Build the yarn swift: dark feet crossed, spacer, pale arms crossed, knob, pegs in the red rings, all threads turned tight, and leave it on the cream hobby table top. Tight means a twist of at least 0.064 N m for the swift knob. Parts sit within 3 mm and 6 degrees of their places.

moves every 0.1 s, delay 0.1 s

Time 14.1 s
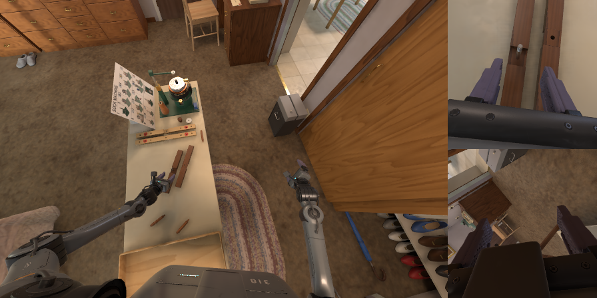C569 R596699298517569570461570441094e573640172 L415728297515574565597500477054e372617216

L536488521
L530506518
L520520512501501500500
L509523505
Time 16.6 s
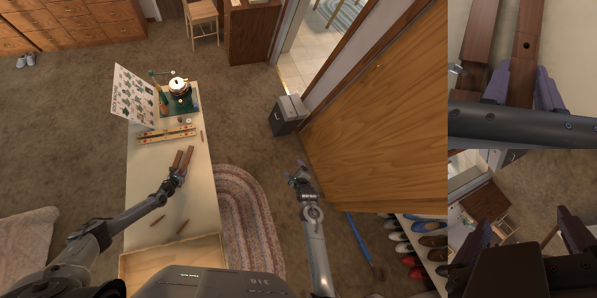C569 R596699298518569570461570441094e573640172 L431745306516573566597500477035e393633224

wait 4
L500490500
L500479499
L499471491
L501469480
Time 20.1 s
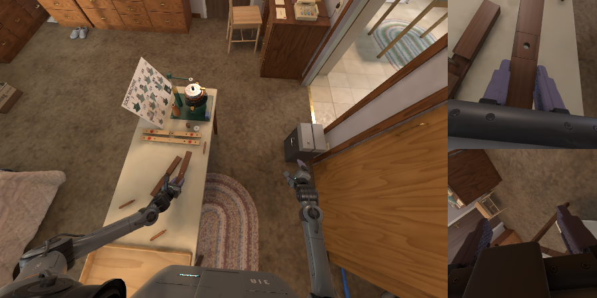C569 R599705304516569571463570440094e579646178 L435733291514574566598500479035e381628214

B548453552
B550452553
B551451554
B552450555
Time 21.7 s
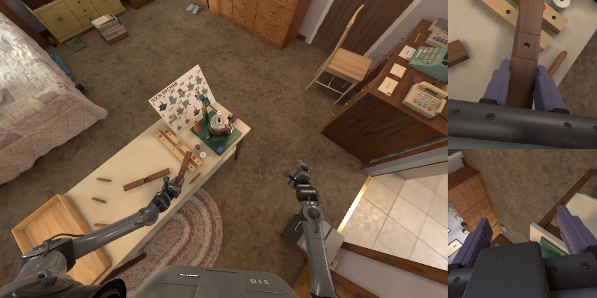C569 R596703305516569571463570440094e575644179 L431731292514574566598500479035e377626215

B540460544
B538462541
B535464539
B533467536
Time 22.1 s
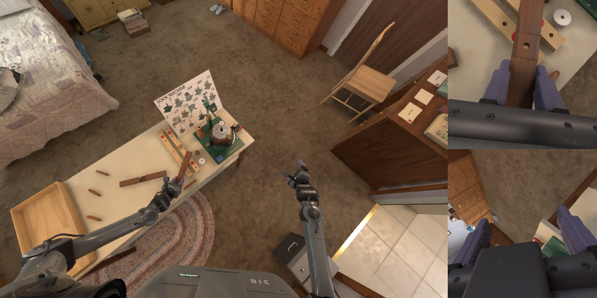C569 R596705303516569571463570440094e576646177 L432733291514574566598500479035e378628214

B530470532
B527473529
B523476526
B520479523
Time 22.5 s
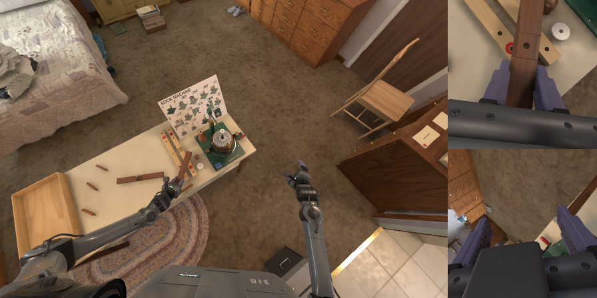C569 R598705302517569570462570440094e576646176 L434733292515573566597500478035e379628215

B517482519
B514486515
B510489511
B507493508
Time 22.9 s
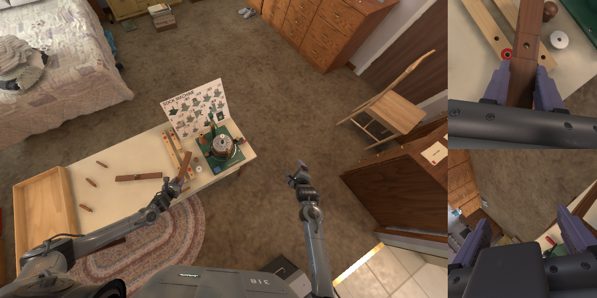C569 R593705300517569570462570440094e571646174 L429733290515573566597500478035e374628214

B503496504
hold
hold
hold
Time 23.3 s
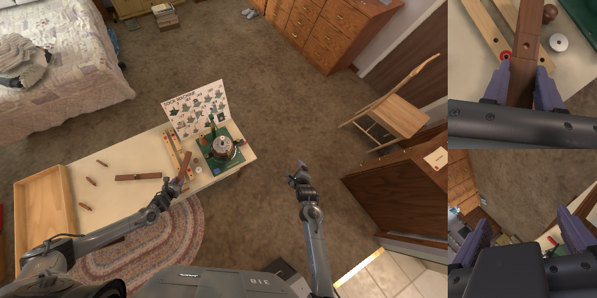C569 R600701298516569571462570440094e579642172 L436729287515574566598500478035e381624211

hold
hold
L498500500
L487498500500499500500
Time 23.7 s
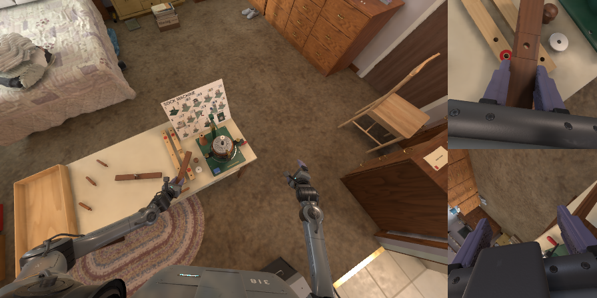C569 R600701298516569571462570440094e579642172 L436729287515574566598500478035e381623211

L473497499
L458494499500498500500
L450492499500496500500
L447490499501496500500
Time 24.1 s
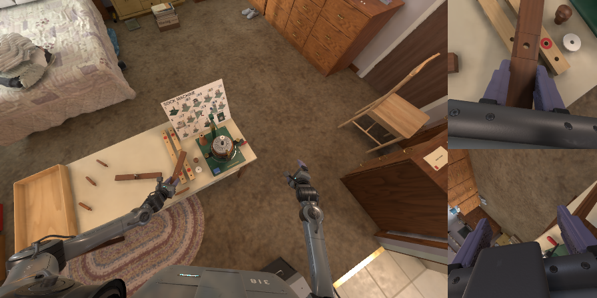C569 R600701298516569571462570440094e579642172 L425728287513574566598500480035e377618210

L446490499501495500500
L446490499500494500500
L446490499500493500500
L446490499500493500500
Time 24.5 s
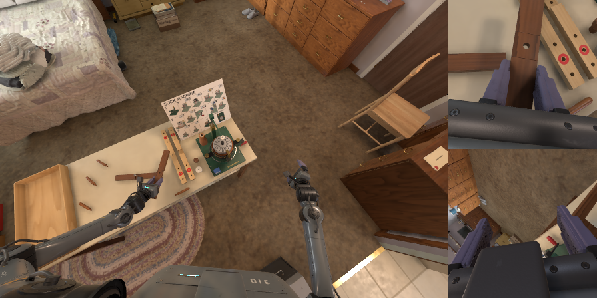C569 R600701298516569571462570440094e579642172 L401723286508573567599500488035e369608209

L446491499500493500500
L445494499500492500500
L447499499501492500500
L454511499501493500500
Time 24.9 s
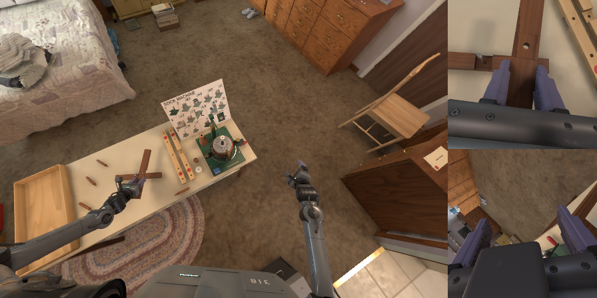C569 R600701298516569571462570440094e579642172 L380720286502574568600500497035e364600209

L465522499500494500500
L482525500500496500500
L495521500
L500512500
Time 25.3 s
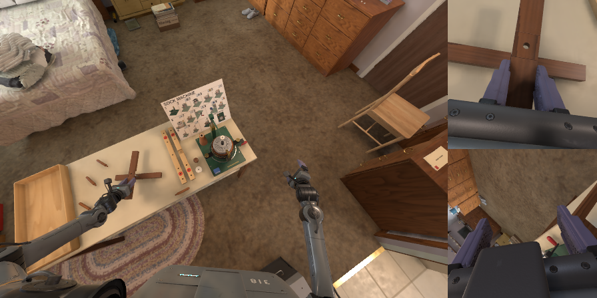C569 R600701298516569571462570440094e579642172 L362727285495573568600499507035e368607209

hold
hold
hold
L499505499
